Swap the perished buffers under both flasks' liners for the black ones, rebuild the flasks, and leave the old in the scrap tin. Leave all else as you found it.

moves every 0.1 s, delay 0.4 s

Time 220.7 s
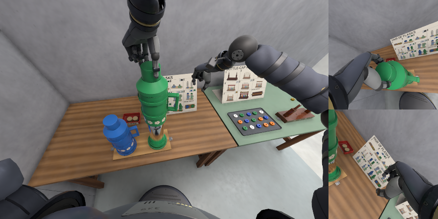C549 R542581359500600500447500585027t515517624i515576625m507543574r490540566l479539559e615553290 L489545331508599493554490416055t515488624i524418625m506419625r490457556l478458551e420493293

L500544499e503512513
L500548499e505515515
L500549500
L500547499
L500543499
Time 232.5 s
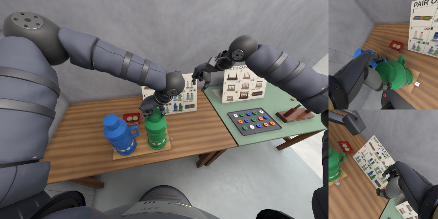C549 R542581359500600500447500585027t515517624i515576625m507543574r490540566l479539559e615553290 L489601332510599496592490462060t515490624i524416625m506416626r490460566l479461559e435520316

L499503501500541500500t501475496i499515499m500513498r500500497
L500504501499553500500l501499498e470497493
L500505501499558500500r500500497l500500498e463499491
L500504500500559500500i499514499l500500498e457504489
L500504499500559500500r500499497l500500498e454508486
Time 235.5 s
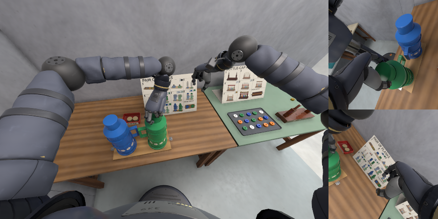C549 R542581360500600500447500585027t515517624i515576625m507543574r490540566l479539559e615553290 L488602332506599509552489585056t516489624i524418625m506418625r490458556l478458551e430541322

L501502500t500493500i500503500m500503500
L500502500500501500500t500501500i500499500m500499500
L500501500500498500500t500502500i500498500m500498500
L500500499500486500500t500503500i500497500m500497500
L501500499500472500500t500504500i500496500m500496500
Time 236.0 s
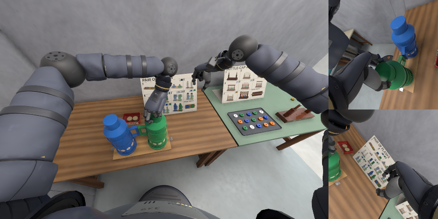C549 R542580360500600500447500585027t515517624i515576625m507543574r490540566l479539559e615553290 L489602332506599509557489581056t515489624i524418625m506417625r490457556l478458551e431539321

L501499500500458500500t500505500i500496500m500496500r500502503l500502504e480501496
L500499500500447500500t500503500m500498500r500503504l500501503
L500499500500442499500t500501500r500502506l501502505e464500490
L500499500500441499500l501500503
L500499500500441500500l500500503e461494484
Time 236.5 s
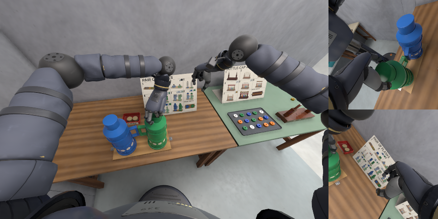C549 R542581359500600500447500585027t515517624i515576625m507543574r490540566l479539559e615553290 L489602332503599510532489594066t515494624i524413625m506413625r490457556l478458551e426540321

L501500500500441500500r500500502l500500502e462489481
L501500500500442499500r500500502
L500499500500444499500r500500502l500500501e471480479
L500499500501450499500r500500502l500500501
L500499500501457499500e493467485
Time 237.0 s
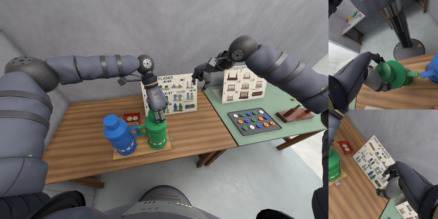C549 R542581359500600500447500585027t515517624i515576625m507543574r490540566l479539559e615553290 L489602332493599508440489579069t515496624i524412625m506412625r490460563l478460557e411540315

L501500500500461499500
L501499500500464500500e509461489
L500500500500466500500l501501501e512468492
L499500500500468500500e506487497
L500500499500467500500e498507503
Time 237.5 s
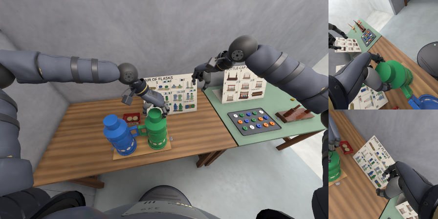C549 R542581360500600500447500585027t515517624i515576625m507543574r490540566l479539559e615553290 L489602332490599499401490487069t515496624i524412625m506412625r490460566l478460559e400524305

L499500500500462500500e496523509
L499500502500457500500e505520513
L500500502500452500500
L501500500500447500500
L501500499500443501500e544491517
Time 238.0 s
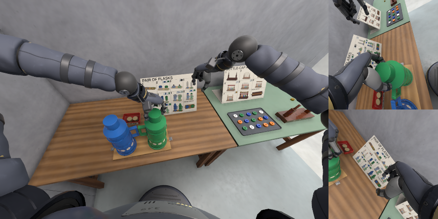C549 R542581360500600500447500585027t515517624i515576625m507543574r490540566l479539559e615553290 L489602332492599493428489431069t515496624i524412625m506412625r490460566l479461560e402521305

L500500500500441501500
L499500500500441501500e547494513
L498501499499441501500
L499500499499446501500
L500500498499455501500
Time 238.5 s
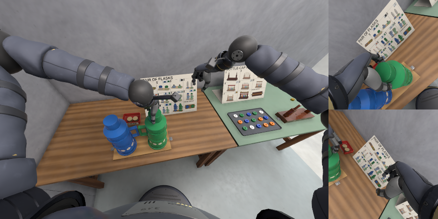C549 R542581359500600500447500585027t515517624i515576625m507543574r490540566l479539559e615553290 L489602332501599489505489401069t515496624i524412625m506412625r490460566l479461560e414521311

L500500499499470501500
L500500499500487500500
L500500499500497500500
hold
hold
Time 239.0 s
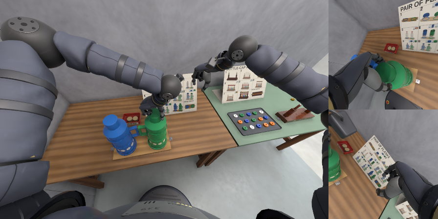C549 R542581359500600500447500585027t515517624i515576625m507543574r490540566l479539559e615553290 L488602332510599495587489452069t515496624i524412625m506412625r490460566l479461560e432522317

L500500500
hold
L499500501
hold
hold
hold
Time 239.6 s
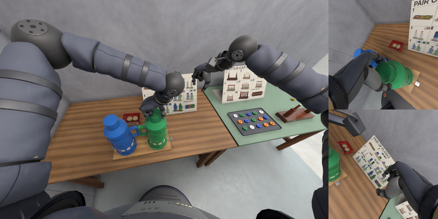C549 R542581359500600500447500585027t515517624i515576625m507543574r490540566l479539559e615553290 L489602332510599496592490462069t515496624i524412625m506412625r490460566l479461560e434522317

Lt500491500i499509500m500508500
Lt500497500i499501500m500501500
Lt501489500i499505500m500505500r500500498l500499498
L500501499500502500500t500501500i501500500m500505500r500499500l500499500e501497499
L500502500500513500500t500501500i501500500m500505500r500500501e497495498
L500502500500528500500t500492500i500503500m500502500r500500501
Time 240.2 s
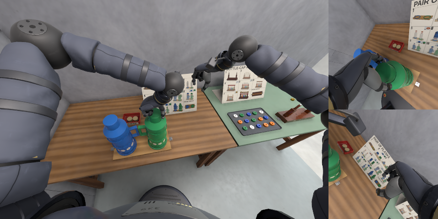C549 R542581359500600500447500585027t515517624i515576625m507543574r490540566l479539559e615553290 L488602332510599496592489462061t515492624i524416625m506416625r490460566l479461560e434522317

L500503501500543500500t501481498i499508499m500505499r500500497l500500498
L501503501500553499500t501473496i499512499m500510498e469498492
L501503500500558499500i499512499r500500497l501500497
L501503500500559500500t501474496i499514499m501512498r500500497l501499498e457504488
L501502500500559500500l501499498e456505485
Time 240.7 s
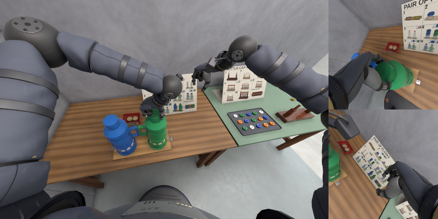C549 R542581360500600500447500585027t515517624i515576625m507543574r490540566l479539559e615553290 L488602332508599494582490444059t515491624i524416625m506418625r490460566l479460560e432521317

L501502499499558500500r500500497l500500498
L501503499499552499500e467505484
L501503499499546499500r500499497l500500498e477500486
L500502498499542499500
L500502499499539499500r500499498l500499498
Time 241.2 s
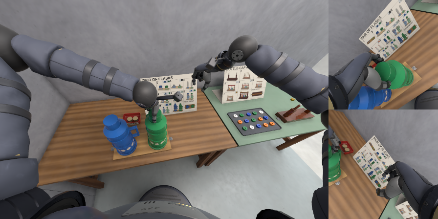C549 R542581360500600500447500585027t515517624i515576625m507543574r490540566l479539559e615553290 L489603332499599490492490401056t514488624i525417625m506418625r490460561l479459556e412522311

L500503499499536500500
L501503499499535500500t503474496r500499498l500499498e492524504
L501502498499538500500e491543508
L499502498499541500500e496549510
L499503499499543500500
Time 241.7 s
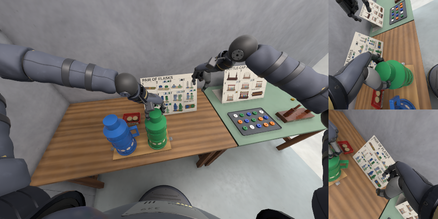C549 R542581360500600500447500585027t515517624i515576625m507543574r490540566l479539559e615553290 L488602332491599494419490442056t514488624i525417625m506418625r490459558l478459553e399523304

L499503499499547500500
L500503498499552501500
L499503498498556501500e533513520
L499502498498558501500
L499502498499559501500e540503518
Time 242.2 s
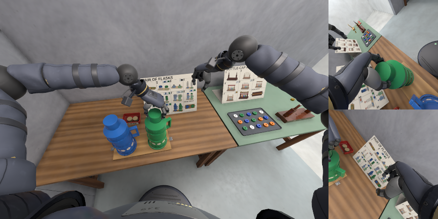C549 R542581359500600500447500585027t515517624i515576625m507543574r490540566l479539559e615553290 L489603332490599503401490511056t514488624i525417625m506418625r490458556l478458551e397541308

L498503498500559501500
L498502499500559501500e540498513
L498502499500559502500
L498502500500551502500e530486506
L499502500499539501500e523474502
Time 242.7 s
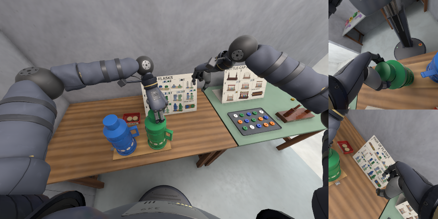C549 R542581359500600500447500585027t515517624i515576625m507543574r490540566l479539559e615553290 L489603332497599510459489591056t515488624i525417625m506418625r490458556l478458551e414547317

L498502500500522501500
L498502500500508501500
hold
L499502500
hold
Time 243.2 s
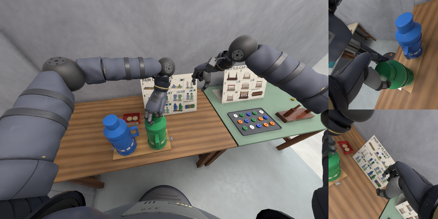C549 R542581360500600500447500585027t515517624i515576625m507543574r490540566l479539559e615553290 L489603332506599509551489585056t515488625i525417625m506418625r490458556l478458551e430541321

hold
L499501500t502485498i498507499m500507499
Lt500499500i500501500m500501500
L499500500t500501500i500499500m500499500
L499499500500497500500t500502500i500497500m500497500
L500499500500486500500t500502500i500496500m500496500e496497499
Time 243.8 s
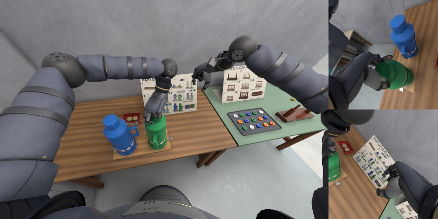C549 R542581360500600500447500585027t515517624i515576625m507543574r490540566l479539559e615553290 L489603332506599508558490581057t515489624i524417625m506418625r490458556l478458551e431540321

L500499500500473500500t501505500i500495500m500495500r500501502l500501501
L500498500500458500500t501504500i500497500r500501504l500502504e480501496
L500499499500447500500i499499500r500503504l501503504
L500499500500442500500r500501506l501501505e465499490
L500499500500441500500
L500499500500441499500r500499503l500500503e461493484
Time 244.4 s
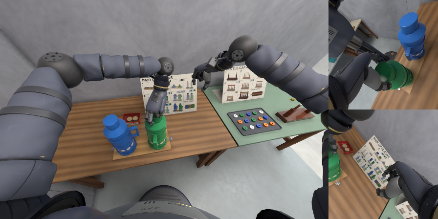C549 R542581359500600500447500585027t515517624i515576625m507543574r490540566l479539559e615553290 L488603332503599510532489594067t515494624i525412625m506412625r490459557l478459552e429539321

L501499500500441499500t500499500r500500502
L501499500500442499500r500500502l500500502e467485480
L500500500501444500500
L500499500501450500500e482475482
L501499499500457499500e493468485
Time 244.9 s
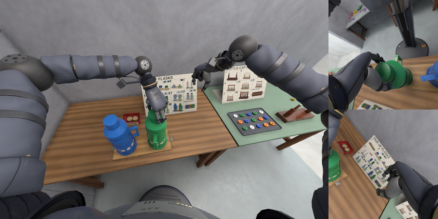C549 R542581359500600500447500585027t515517624i515576625m507543574r490540566l479539559e615553290 L488603332492599508431489572069t515496624i524411625m506411625r490460564l479461558e411539315

L501499500500461499500e505459487
L500500500501465499500
L500500500501468500500
L500500500500470500500e517472494
L500499500499470500500e506493499
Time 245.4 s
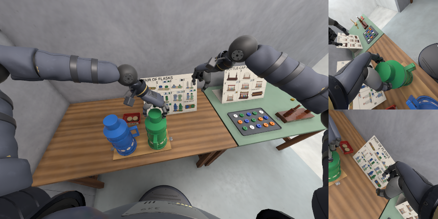C549 R542581360500600500447500585027t515517624i515576625m507543574r490540566l479539559e615553290 L489603332489599498401489487069t515495624i524411625m506411625r490460566l479461560e400526306

L500500500499466500500e496515506
L499500501500460500500e494529513
L499500502501456500500e500533518
L499500501501450500500e517522520
L500500500500444500500
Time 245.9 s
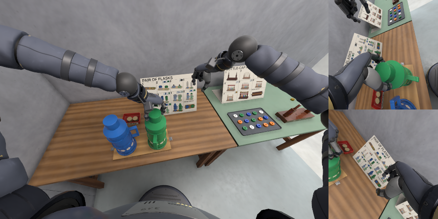C549 R542581360500600500447500585027t515517624i515576625m507543574r490540566l479539559e615553290 L488602332492599492430489429069t515495624i524411625m506411625r490460566l479461560e405513303

L501500499500441501500e545495518
L501500499499441501500
L500500499499441501500e544500513
L499501499499443501500e540496508
L499501499500452501500
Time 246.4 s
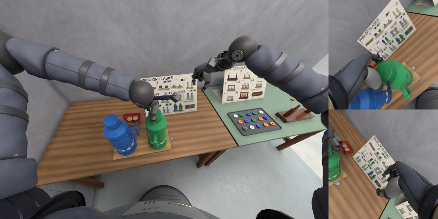C549 R542581359500600500447500585027t515517624i515576625m507543574r490540566l479539559e615553290 L488602332502599490508490401069t515495624i524411625m506411625r490460566l479461560e412523311

L499499498500464501500
L500500498499480500500
hold
hold
hold
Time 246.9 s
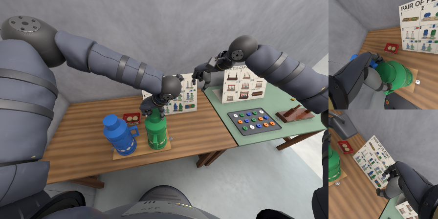C549 R542581359500600500447500585027t515517624i515576625m507543574r490540566l479539559e615553290 L488602332509599496590490457069t515495624i524411625m506411625r490460566l479461560e433522317

Lt500495500i500505500m501505501
Lt500488500i500512500m501512501
Lt500488500i500512500m500512500
Lt500499500i500501500m500500499
Lt501486499i499505500m500504499r500500499l500500499
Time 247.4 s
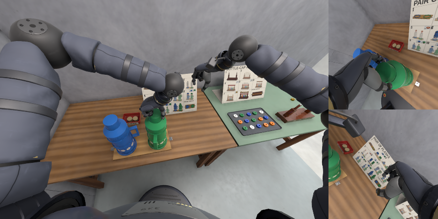C549 R542581359500600500447500585027t515517624i515576625m507543574r490540566l479539559e615553290 L489602332510599496592489462068t515495624i524412625m506412625r490460566l479461560e434522317

L500500500500503500500t502473496i499511499m500511497r500500497l501500497e501496499
L500501500500514500500t502464492i498517498m499516496
L500502500500526500500r500500497l501499497
L500504501500539500500t502465492i499520497m500518496r500500497
L500505501500548500500l500500498e474496493
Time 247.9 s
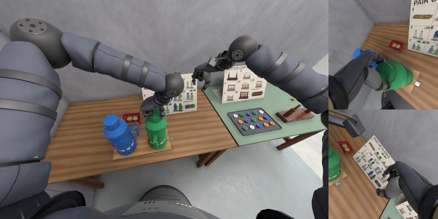C549 R542581359500600500447500585027t515517624i515576625m507543574r490540566l479539559e615553290 L489602332510599496592489462058t515490625i524417626m507417625r490460565l478461559e434522317

L500505500500552500500i499520497r500500497l500500498e468498491
L501505500499553500500e462502490
L501505500499553500500r499499497l500499498e460506488
L501505500499552500500e460508487
L501505499499552499500e463509486
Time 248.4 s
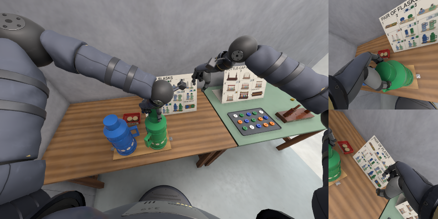C549 R542581360500600500447500585027t515517624i515576625m507543574r490540566l479539559e615553290 L489603332505600491550490414056t515488624i524418625m506418625r491460561l479460555e427520315

L501505498499550499500r500499499l500499498e468508486
L500505498500545500500e479502488
L500505499500540500500e488500492
L501505499499537500500r500499499e492504497
L500505499499535500500e495507500
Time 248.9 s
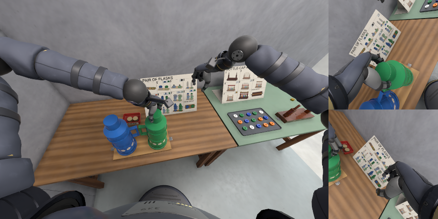C549 R542581360500600500447500585027t515517624i515576625m507543574r490540566l479539559e615553290 L489603332495599491457489410056t515489624i524418625m506418625r490459557l478459552e407522308

L500506499499534500500e496513503
L500507499499534500500e495522506
L499507498499537500500e498529509
L499509498498540500500e503531512
L499510498498544501500e510530515
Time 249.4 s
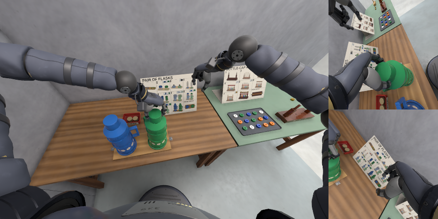C549 R542581360500600500447500585027t515517624i515576625m507543574r490540566l479539559e615553290 L489603332490599498406490467056t515489624i524418625m506418625r490458556l478458551e400524305

L499510498499549501500t504464491r500499500e519528518
L498511499499552501500e526523519
L498511499499553501500e530516518
L498510499499551501500e533512517
L497510499499547501500e531509514
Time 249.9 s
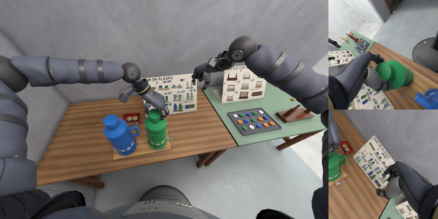C549 R542581360500600500447500585027t515517624i515576625m507543574r490540566l479539559e615553290 L489604333490599505406489533056t515489624i524419625m506419625r490458556l478458551e401535309

L497510500499543501500e530507512
L497510500499540502500e529505510
L497510500499537502500e526504508
L497510501500535501500e521504506
L497510502500532501500e519503505
